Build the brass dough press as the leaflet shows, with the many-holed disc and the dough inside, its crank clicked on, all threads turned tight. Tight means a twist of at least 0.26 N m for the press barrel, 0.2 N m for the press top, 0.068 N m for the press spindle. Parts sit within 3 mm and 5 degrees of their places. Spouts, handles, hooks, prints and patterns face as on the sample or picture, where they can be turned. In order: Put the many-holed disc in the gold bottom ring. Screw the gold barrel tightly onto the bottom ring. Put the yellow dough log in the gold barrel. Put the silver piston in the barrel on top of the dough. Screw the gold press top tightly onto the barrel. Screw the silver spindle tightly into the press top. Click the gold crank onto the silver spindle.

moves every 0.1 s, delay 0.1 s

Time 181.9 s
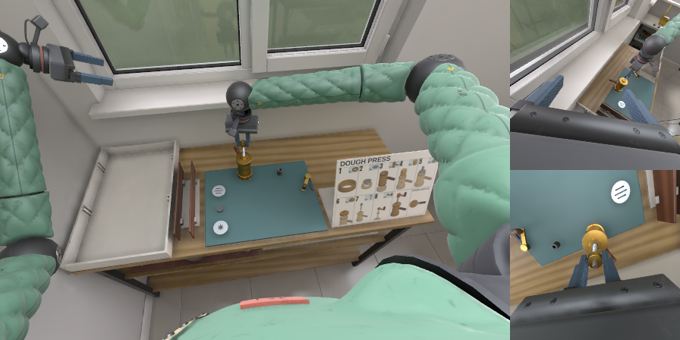C552 R491662403500600500401500517025e610576370 L393592415573551546552502415110e366640289

R501502499500557500500e495513499
R501502499500559500500
R501502499500558500500
R502502499500558500500
R502502499500559500500
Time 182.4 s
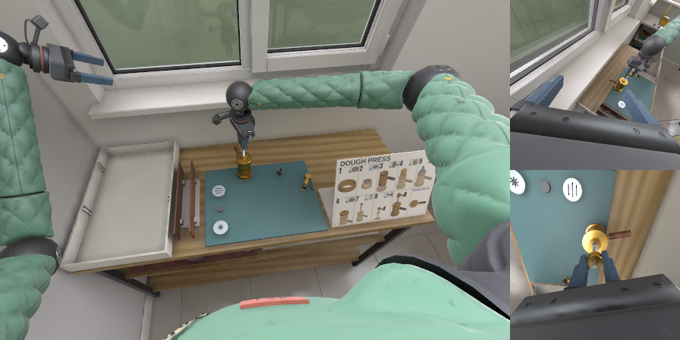C552 R491662403500600500465500594025e611582369 L393592415573551546552502415110e367640289

R502502499500558500500
R501502499500558500500e494514498
R501502499500559500500
R501502499500559500500
R502502499500559500500
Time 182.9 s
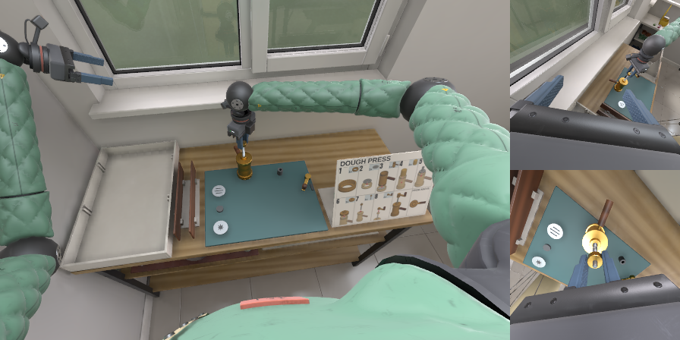C552 R491662403500600500563500578025e611588367 L393592415573551546552502415110e366640289

R502502498500558500500
R501502498500559500500
R501502498500559500500e492516497
R501502499500558500500
R501502499500558500500
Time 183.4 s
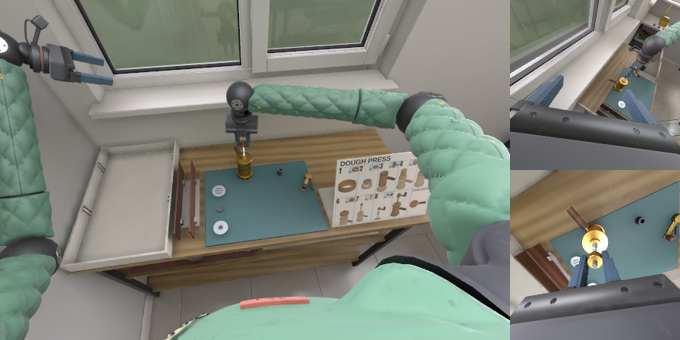C552 R491662403500600500599500483025e611596364 L393592414573551546552502415110e367640289

R501502498500559500500
R501502498500559500500
R501501499500559500500e493518495
R501500499500559500500
R501500499500545500500
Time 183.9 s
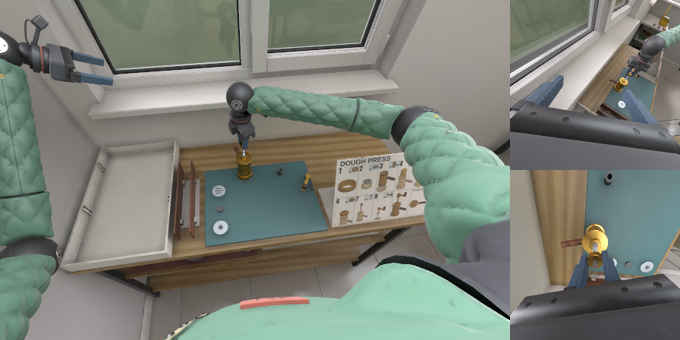C552 R491662403500600500535500406025e611604360 L393592415573551546552502415110e366640289

R501500499500523500500
hold
R501500499500501500500
hold
hold
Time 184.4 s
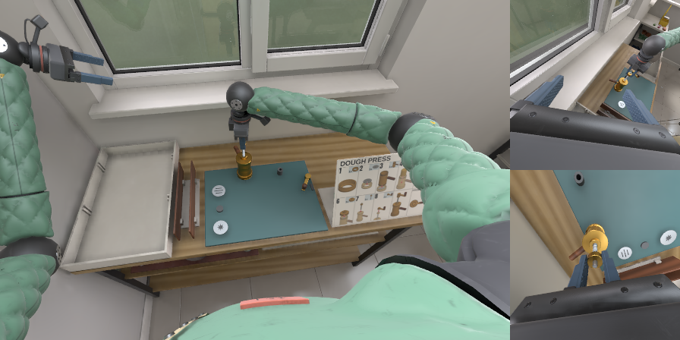C552 R491662403500600500495500400025e610608359 L393592414573551546552502415110e366640289

R501500499500499500515
hold
hold
hold
R500498499500488501500
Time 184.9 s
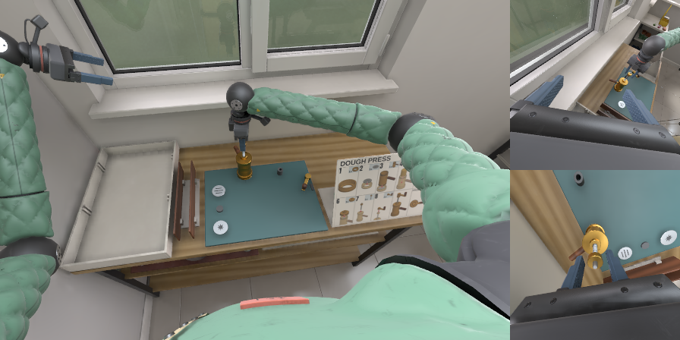C552 R491662402500600500495500400040e610608359 L393592414573551546552502415110e366640289

R500497499500468501500
R501497499500452500500
R501498498500446500500
R501498499500445500500e496483509
R500498499500445500500
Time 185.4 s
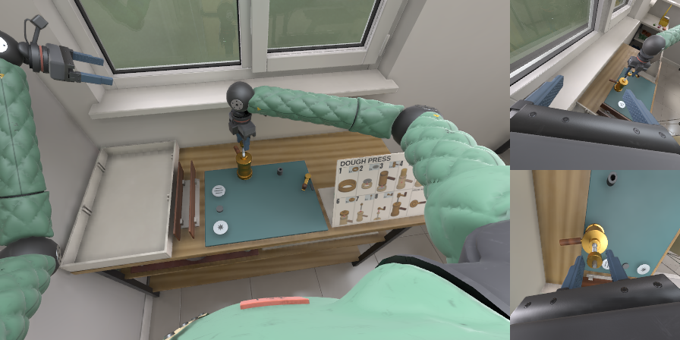C552 R491662402500600500558500419040e611603361 L393592414573551546552502415110e366640289

R500498499500445500500
R500499498500445500500
R501498500500445501500
R501499499500446500500
R501499499500446500500e495486508
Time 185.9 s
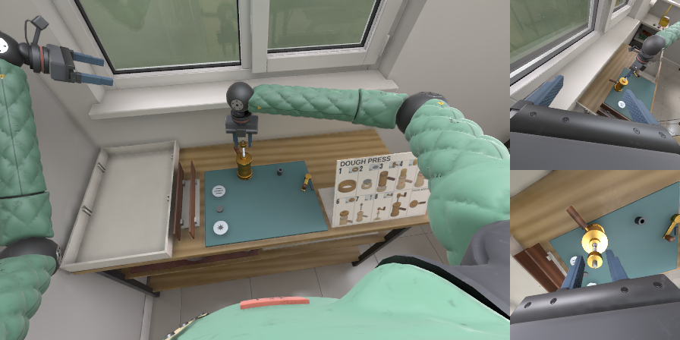C552 R491662402500600500600500494040e611596364 L393593414573551546552502415110e367640289

R500498498500446500500
R501498499500445500500
R500498499500445500500
R501498499500445501500
R501499499500445501500
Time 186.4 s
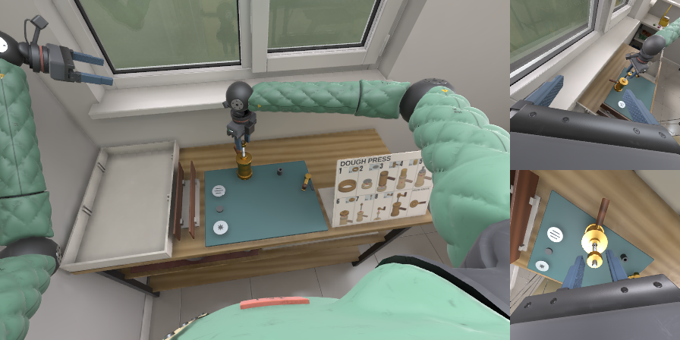C553 R491662402501600500553500585040e611588366 L393592414573551546552502415110e366640289

R501499499500445500500e493489506
R501498499500445500500
R500498499500446500500
R500499499500445500500
R500499498500447500500
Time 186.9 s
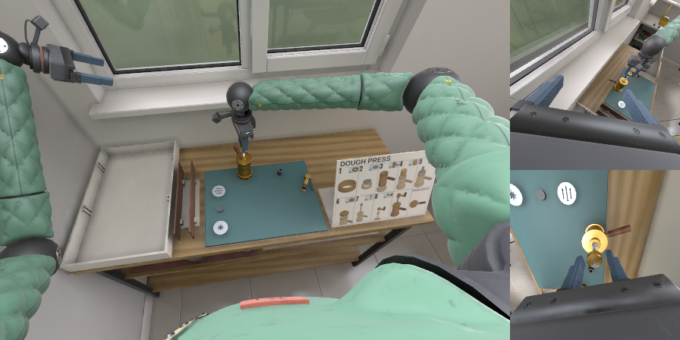C552 R491662402500600500468500595040e611582368 L393592414573551546552502415110e366640289

R501498499500447500500
R501498499500446500500e492489506
R501499499500446500500
R500498499500447500500
R500499499500445500500
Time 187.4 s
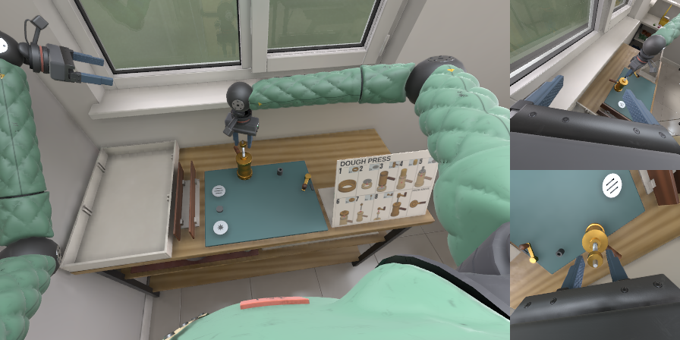C553 R491662402500600500402500518040e610576370 L393592414573551546552502415110e366640289

R501498499500446500500
R501498499500445500500
R500498498500447500500
R500499499500450500500e491493505
R501499499500462500500
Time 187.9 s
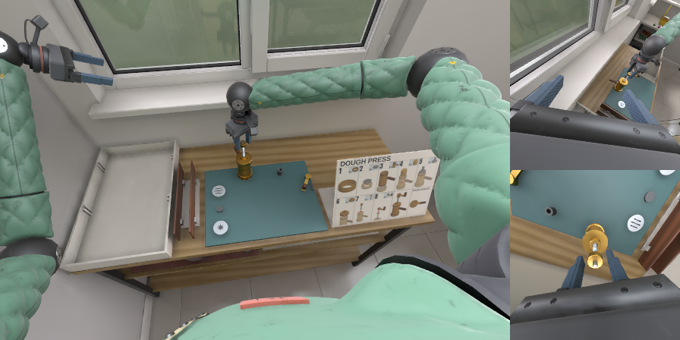C553 R491662402500600500429500429040e610572371 L393592414573551546552502415110e366640289

R501499499500477500500
R500498499500490500500
R500498499500497500500
hold
hold
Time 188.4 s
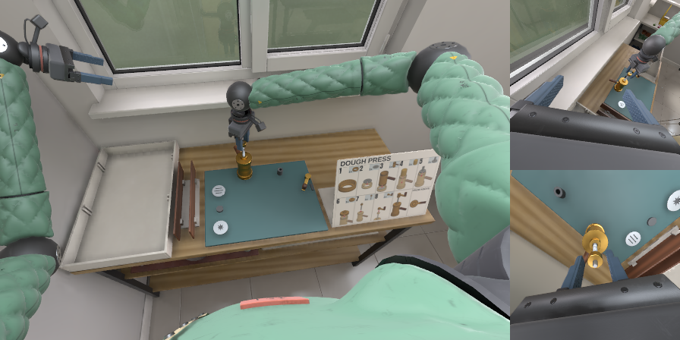C553 R491662402500600500454500411040e609570372 L393592414573551546552502415110e366640289

R501498499500500500460
hold
hold
hold
R500499499500512500500
R500500499500535500500
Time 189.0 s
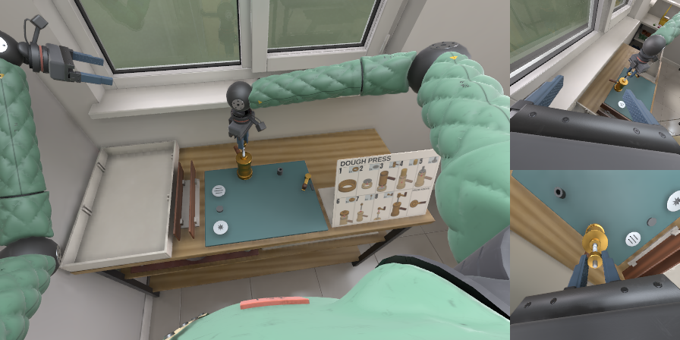C553 R491662402500600500454500411025e609569372 L393592414573551546552502415110e366640289

R501501499500552500500
R501502499500557500500
R501502499501558500500e496513499
R501503499500558500500
R501503500500558500500
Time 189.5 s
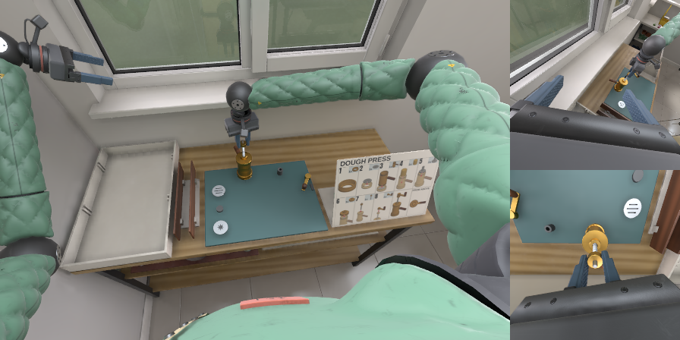C552 R491662402500600500403500475025e610574371 L393592414573551546552502415110e366640289

R501503499500559500500
R501503499500559500500
R501503499500558500500e497513498
R502503499500557500500
R502503499500559500500
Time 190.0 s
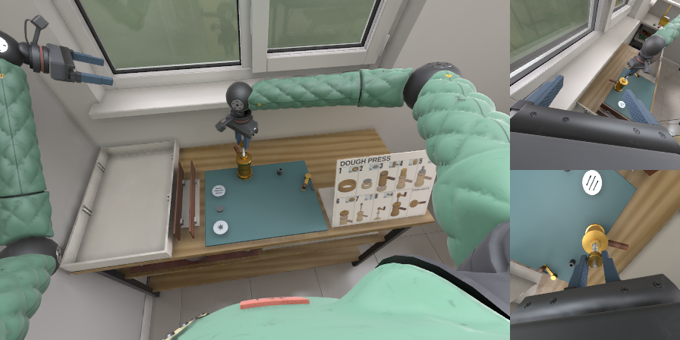C552 R491662403500600500422500563025e610580370 L393592415573551546552502415110e366640289

R502503499500559500500
R502503499500559500500
R502503499500559500500
R502503499500558500500e494514498
R502503499500557500500
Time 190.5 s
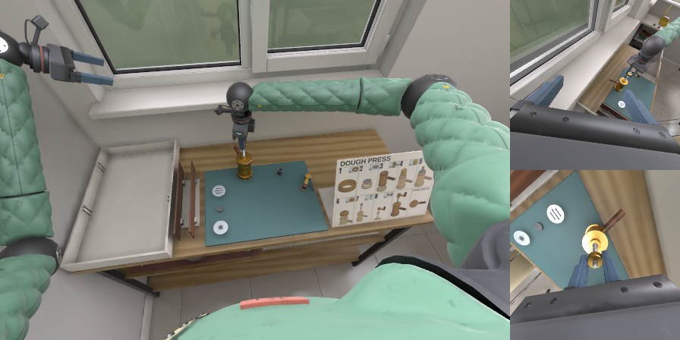C552 R491662403500600500516500599025e611587367 L393592415573551546552502415110e367640289

R502503499500559500500
R501503498500559500500
R501503498500559500500
R501503498500559500500
R501503498500559500500e494517496
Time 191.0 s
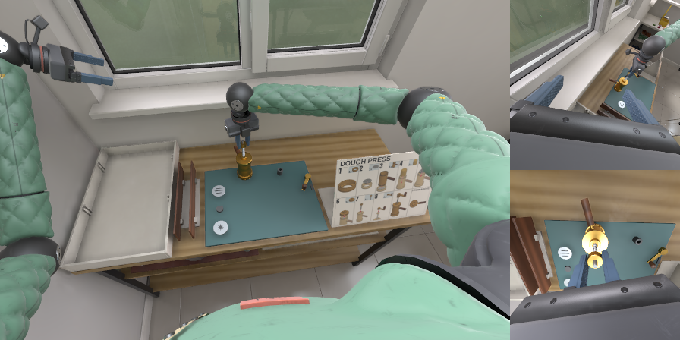C552 R491662403500600500593500536025e611593365 L393592415573551546552502415110e367640289

R501503498500559500500
R501503498500558500500
R501503498500558500500
R501502499500559500500
R501502499500558500500e493518494
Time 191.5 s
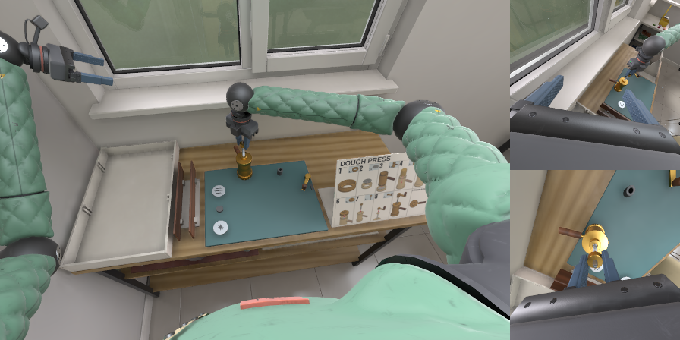C552 R491663403500600500571500430025e611601362 L393592415573551546552502415110e366640289

R501501499500559500500
R501501499500546500500
R501501499500524500500
hold
hold
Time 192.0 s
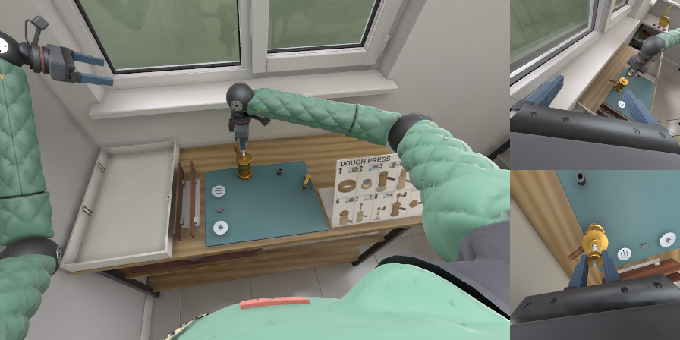C552 R491663403500600500497500400025e610609358 L393593415573551546552502415110e366640289

hold
R501500499500500500515
hold
hold
hold
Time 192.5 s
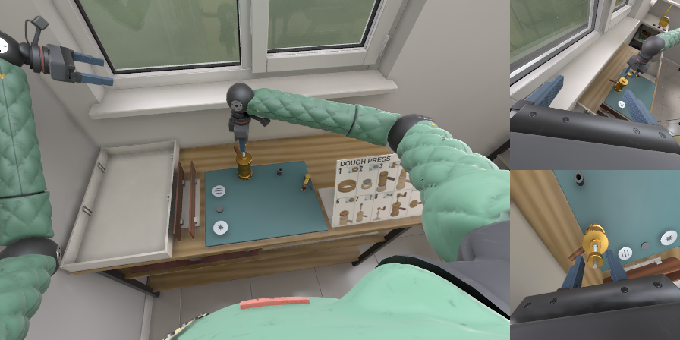C552 R491663403500600500495500400040e610609358 L393593415573551546552502415110e367640289

R500499498500487501500
R500498498500465501500
R501497499500448500500
R501497500501442500500e497481511
R501498499500442500500
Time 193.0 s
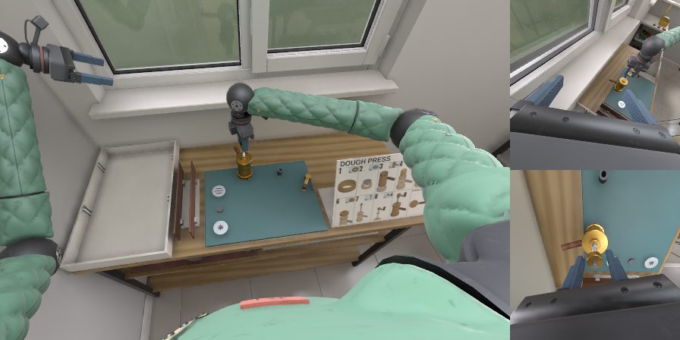C552 R491663402500600500536500407040e610605360 L393592414573551546552502415110e366640289

R501498499500442500500
R500498499500442500500
R500499499500441500500
R501498499500442500500
R501499498500441500500e495485508
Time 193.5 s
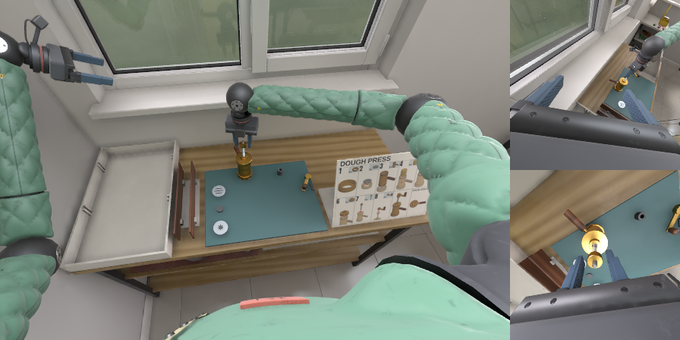C553 R491663402500600500600500495040e611597363 L393592414573551546552502415110e366640289

R500498499500442501500
R500498499500443500500
R501499499500442500500
R501499499500441500500
R501499499500442500500
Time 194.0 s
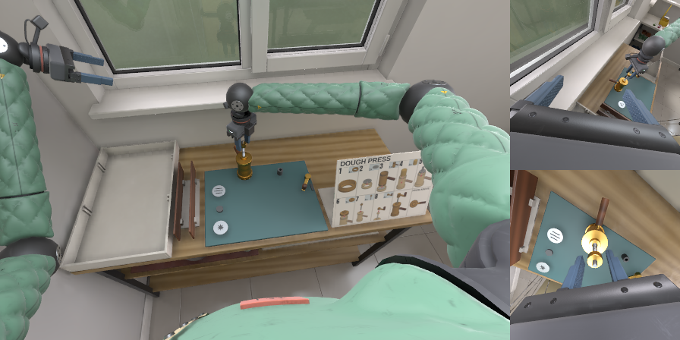C552 R491663402500600500563500578040e611589366 L393592414573551546552502415110e366640289

R500498499500442500500e493487507
R501498499500442500500
R500498499500443500500
R501499499500441500500
R501499499500442500500
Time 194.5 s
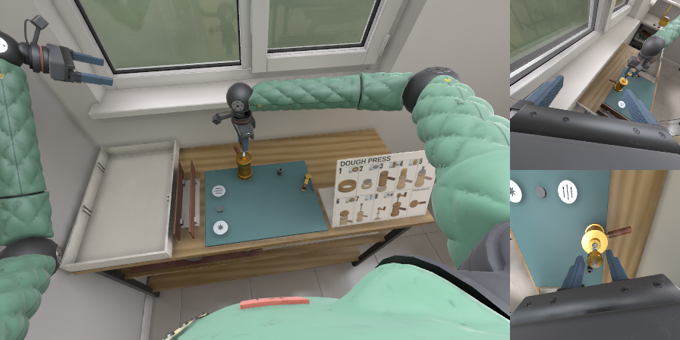C553 R491663402500600500455500589040e611582368 L393592414573551546552502415110e366640289

R501498499500442500500
R500498498500443500500
R500498499500443500500e491490506
R500499499500442500500
R501499499500441500500
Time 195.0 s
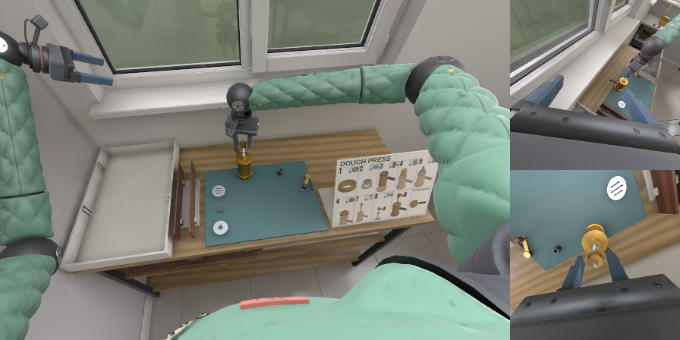C553 R491663402500600500400500506040e610576370 L393592414573551546552502415110e366640289

R501498499500442500500
R501498499500444500500
R500499498500447499500
R500498499500458500500e490493505
R500498499500475500500
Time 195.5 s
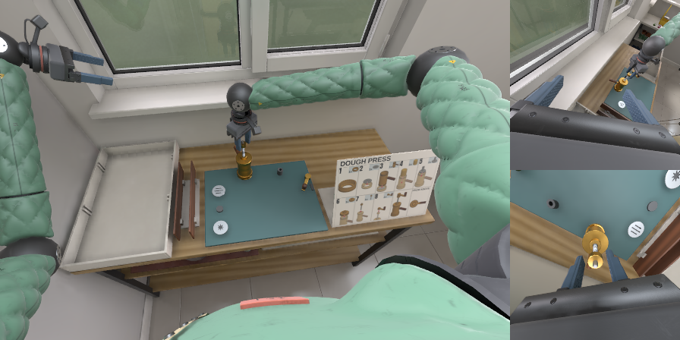C553 R491663402500600500440500420040e609572371 L393592414573551546552502415110e366640289

R501499499500490500500
hold
R501498499500499500500
hold
R501498499500500500460
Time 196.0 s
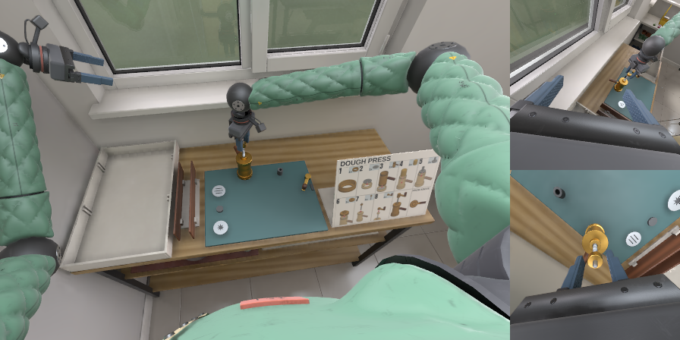C553 R491663402500600500453500412040e609570372 L393592414573551546552502415110e366640289

hold
R500499499
hold
R500500499
R501502499
R501503499500513500500
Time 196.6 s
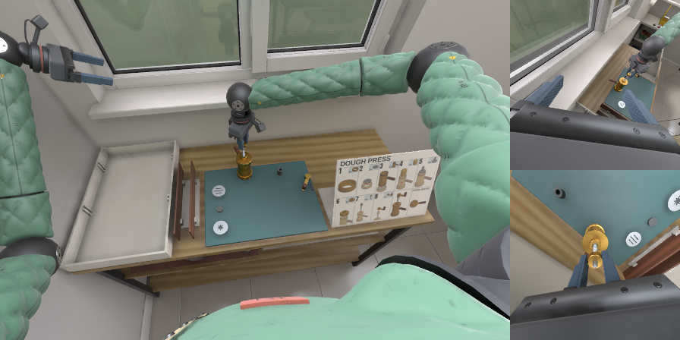C552 R491663402500600500453500412025e609570372 L393592414573551546552502415110e366640289

R500503499500535500500
R500503499500551500500
R501503499500558500500
R501503499500558500500
R501503499500559500500
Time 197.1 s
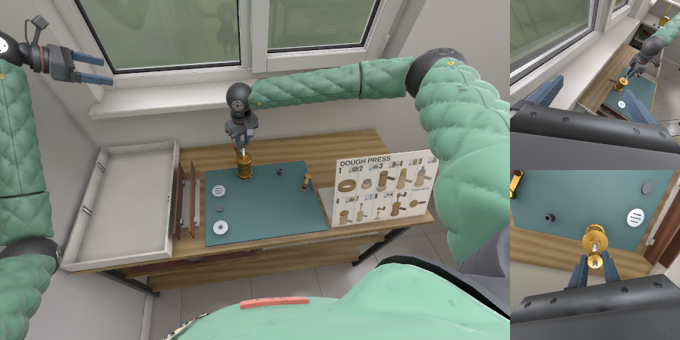C552 R491663403500600500411500455025e609573371 L393592415573551546552502415110e366640289

R501503499500560500500e495513499
R501503499500559500500
R501504499500559500500
R502504499500560500500
R502505498500560500500
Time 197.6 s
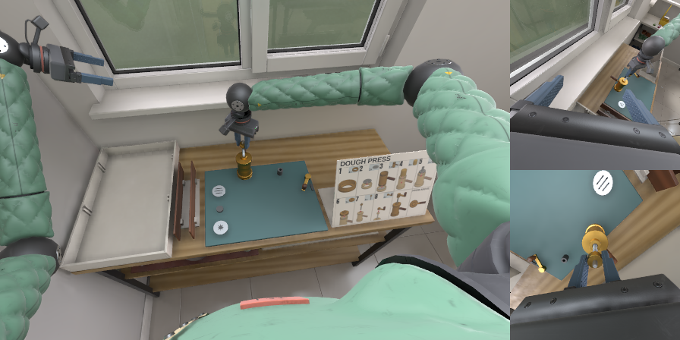C552 R491663403500600500411500545025e610579370 L393592415573551546552502415110e367640289

R502506498500560500500
R501507498500559500500
R501508499500560500500e495518497
R501508498500561500500e495517497
R501508498500560500500
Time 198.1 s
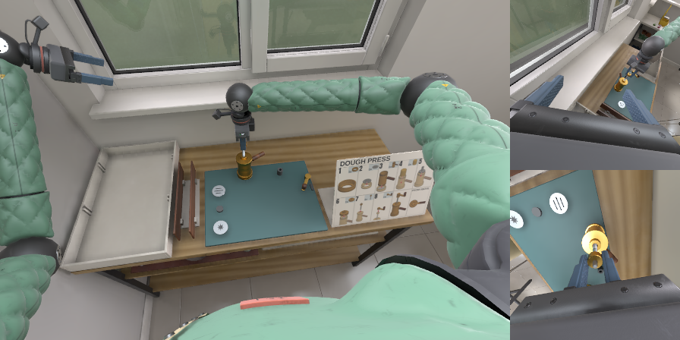C552 R491663403500600500504500600025e610585368 L392592415573551546552502415110e366640289

R501509498500558500500
R502509499500555501500
R502509499500544501500
R502508498500528500500
R501508497500514500500
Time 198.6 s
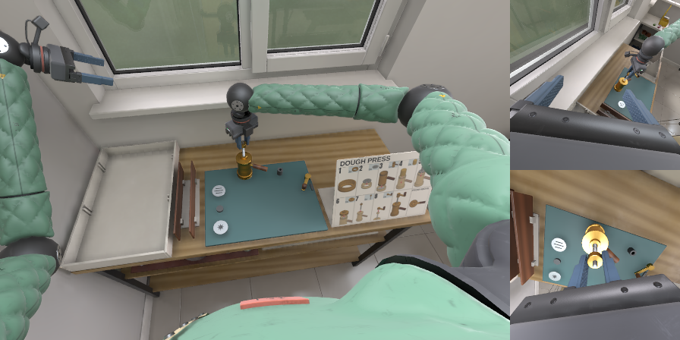C552 R491663404500600500583500556025e611592366 L392592415573551546552502415110e367640290

hold
hold
hold
R501507498499511500500
R501506498499519500500
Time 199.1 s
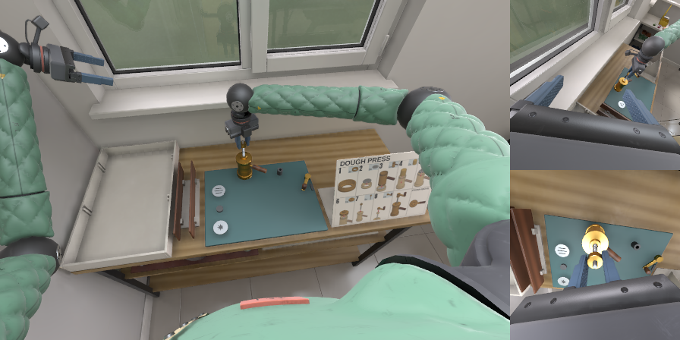C552 R491663403500600500589500546026e611593365 L392592415573551546552502415110e366640289

R501506498500516500500
R501505498500507500500
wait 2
R501502498
R501499498500501500515
hold
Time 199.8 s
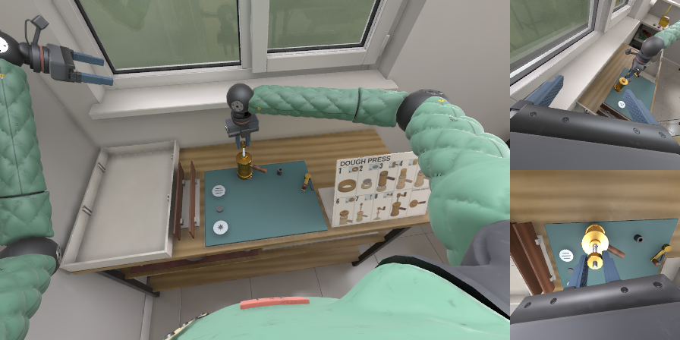C552 R491663403500600500595500530026e611594365 L393592415573551546552502415110e366640289

hold
hold
R500498499500497500500
R500498499500478500500
R500499499500456500500e493489507
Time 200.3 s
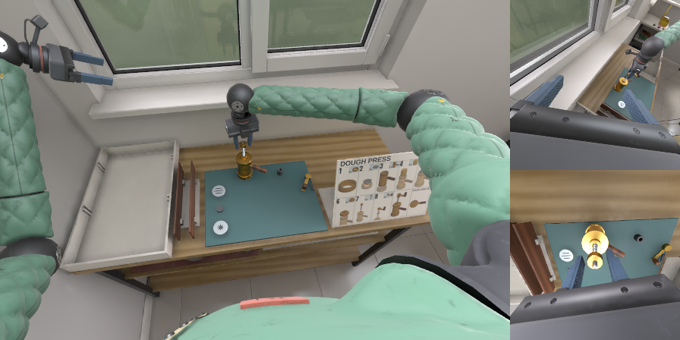C553 R491663403500600500595500531041e611594364 L393592414573551546552502415110e366640289

R501499500500444500500
R501498500500443500500
R501498499500442500500
R501497498500445500500
R501487499500463500500
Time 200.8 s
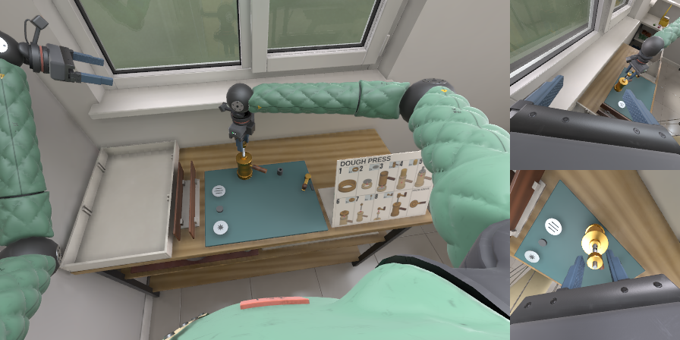C553 R491663403500600500544500590041e611588367 L393592414573551546552502415110e367640289

R503478499500482501500
R516482498500488501500e512488498
R532493496500484502500
R542507495499482502500
R546517495499481502500
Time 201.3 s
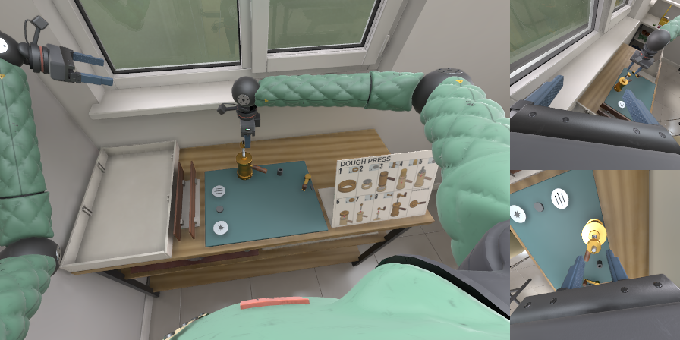C553 R495658402499600500493500600041e618581365 L393593414573551546552502415110e367640288

R547521496499481503500
R546521495499482503504
R546521495499482502500
R544521495499481502500
R545521495499480502500e524499482
